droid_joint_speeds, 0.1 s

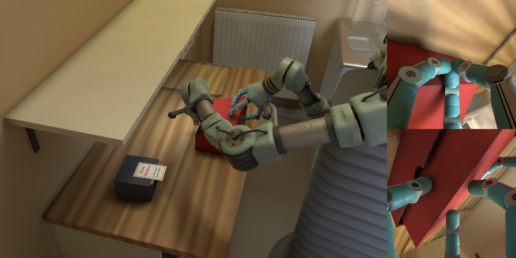R joints 21 -7 -34 120 39 -132 67, 496 2 119, 62 13 -77, 76 16 63, 46, tips 0 -35 146, 25 16 146, -24 16 146. L joints 61 23 -67 72 96 -69 -133, 630 35 75, 23 -54 -81, 94 -9 33, 0, tips 0 8 146, 6 -5 147, -7 -3 146. Torso joints 469. Base. Camera 151 979 886, 36 -68 -64, -88 -47 1

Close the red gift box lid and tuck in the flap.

[-0.07, 0.07, -0.08, 0.05, -0.05, 0.07, 0.03, 0.68, 0.000, 0.000, 0.000, 0.000, 0.000, 0.000, 0.000, 0.000, 0.000, 0.00, 0.00, 0.00, 0.00, 0.00, 0.00, 0.00, 1.00, 0.000, 0.000, 0.000, 0.000, 0.000, 0.000, 0.000, 0.000, 0.000, 0.000, 0.000, 0.000, 0.00]
